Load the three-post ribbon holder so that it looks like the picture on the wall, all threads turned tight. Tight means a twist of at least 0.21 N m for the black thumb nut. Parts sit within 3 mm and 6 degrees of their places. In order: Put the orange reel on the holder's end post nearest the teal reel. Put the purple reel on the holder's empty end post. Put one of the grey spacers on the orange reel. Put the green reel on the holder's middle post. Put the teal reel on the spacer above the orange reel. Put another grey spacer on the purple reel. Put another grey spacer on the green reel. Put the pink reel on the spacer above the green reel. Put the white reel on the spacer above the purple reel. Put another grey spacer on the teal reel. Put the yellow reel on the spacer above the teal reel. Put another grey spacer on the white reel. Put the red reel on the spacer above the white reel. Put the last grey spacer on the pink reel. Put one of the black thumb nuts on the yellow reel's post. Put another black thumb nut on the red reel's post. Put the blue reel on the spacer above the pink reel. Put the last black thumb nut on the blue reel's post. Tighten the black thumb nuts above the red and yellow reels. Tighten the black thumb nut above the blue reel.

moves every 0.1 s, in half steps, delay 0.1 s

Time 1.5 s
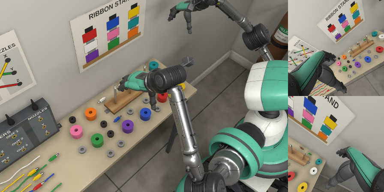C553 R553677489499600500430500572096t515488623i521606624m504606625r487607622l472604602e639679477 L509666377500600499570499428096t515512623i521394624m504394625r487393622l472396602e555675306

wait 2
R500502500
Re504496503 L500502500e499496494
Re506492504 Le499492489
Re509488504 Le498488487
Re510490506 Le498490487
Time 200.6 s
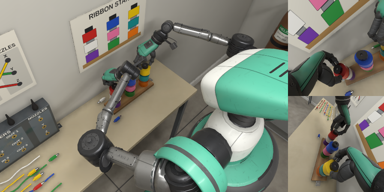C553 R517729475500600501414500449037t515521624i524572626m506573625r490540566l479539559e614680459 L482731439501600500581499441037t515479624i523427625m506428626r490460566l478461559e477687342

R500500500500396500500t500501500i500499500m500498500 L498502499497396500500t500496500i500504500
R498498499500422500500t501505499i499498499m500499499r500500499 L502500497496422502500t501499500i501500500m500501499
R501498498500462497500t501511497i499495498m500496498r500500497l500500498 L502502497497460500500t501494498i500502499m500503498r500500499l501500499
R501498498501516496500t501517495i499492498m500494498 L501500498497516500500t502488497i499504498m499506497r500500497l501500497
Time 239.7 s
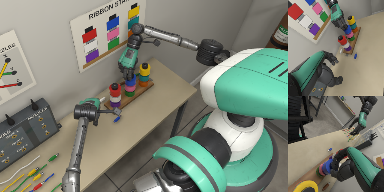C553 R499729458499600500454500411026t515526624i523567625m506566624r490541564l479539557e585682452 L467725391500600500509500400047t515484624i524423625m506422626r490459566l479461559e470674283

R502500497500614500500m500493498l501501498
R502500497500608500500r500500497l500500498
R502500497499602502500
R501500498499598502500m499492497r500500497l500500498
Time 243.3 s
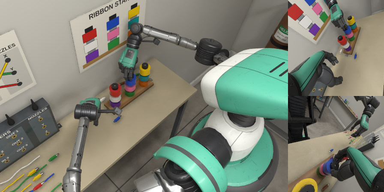C553 R500729458499600500468500405026t515526624i523567625m506567625r490540563l479539556e580680450 L467725391500600500509500400047t515484624i524423625m506422626r490459566l479461559e470674283

R500500500501530498500r500500497l500500498e535504517
R500500500501574498500r500500497l500500498
R501500498500606500500t501515496i499496499l500501498
R503500500499616502500t501513497m499494498r500501498l500501498e614510533
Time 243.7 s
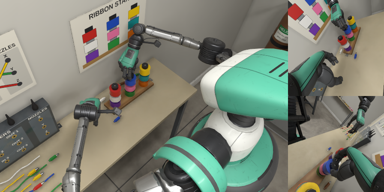C553 R499729458500600501448501415025t516526624i524566625m507566625r490540559l479540554e587681453 L467725391500600500509500400047t515484624i524423625m506422626r490459566l479461559e470674283

R501500498499612502500
R501502498499604502500t501512497i499496499r499501498l500501499
R500502497500598500500t501511497r499501499
R500500497500596500500l500501499
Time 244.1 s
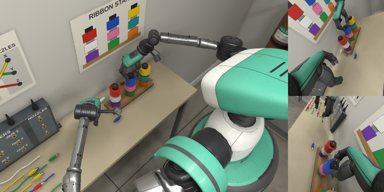C553 R500729458500600500403500476025t515527624i524567625m506567625r490541557l479541552e606681458 L467725391500600500509500400047t515484624i524423625m506422626r490459566l479461559e470674283

R500500500500598500500r500502499
R500502500501606498500t503511497
R500500500501612498500t503512497
R500500500501616498500i499495499m500492497
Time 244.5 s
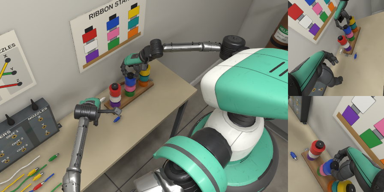C553 R499729458499600499410500544025t515527624i524567625m506567625r490543556l478542551e607682458 L467725391500600500509500400047t515484624i524423625m506422626r490459566l479461559e470674283

R500500500501618498500t502513497
R500500500502620497500i499494499
R500498500502614497500t501511498i499495499m500494498
R500498500501578496500t500504499i500498499m500498499
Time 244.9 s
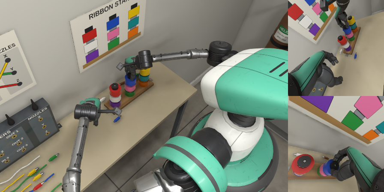C553 R499729458498600499471500596025t516527624i523567625m506567625r490543556l478542551e592687453 L467725391500600500509500400047t515484624i524423625m506422626r490459566l479461559e470674283

Rt500500499i500501500m500501500
R503500500501470498500t500499500i500502500m500501500e523490516
R503500500501418498500t501498500i500502500m500502500
R504500501501390498500t501498500i500503500m500502500
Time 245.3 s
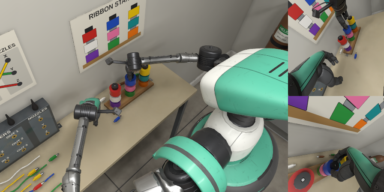C553 R499729457499600500496500600028t515525624i523568625m506569625r490543556l478542551e585687449 L467725391500600500509500400047t515484624i524423625m506422626r490459566l479461559e470674283

R503500500498384499500t500495500i500505500m500505500r500500501l500500501e591482535
R503500500500382500500r500497503l500499504
R500498500499384502500r500498506l501497504
R502498501499390502500t500498500r500500504l500499504e550476514
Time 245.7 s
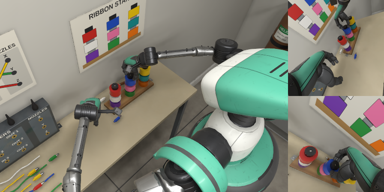C553 R500729457500600500426500567037t515521624i523573625m506573625r490542557l478541552e602684457 L467725391500600500509500400047t515484624i524423625m506422626r490459566l479461559e470674283

R500498503499398502500i500501500r500500503
R499498504499402502500m501500500r500500502l500500502
R500500503499402502500r500500502
R500498503499400502500t500503500i500497500m500497500r500499504l501499504
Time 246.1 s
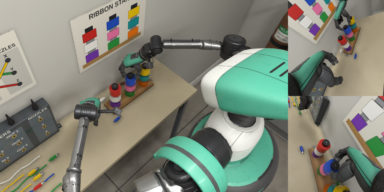C553 R500729457501600501400501500040t515519624i523574625m506574625r490541562l478540556e608680458 L467725391500600500509500400047t515484624i524423625m506422626r490459566l479461559e470674283

R499498502499396502500t500505500i500496500m500495500
R497500500497392500500i500496500
R497500500497386500500t500504500i500496500m500496500
R498498499500390500500t500503500i500496500m500497500e382474459
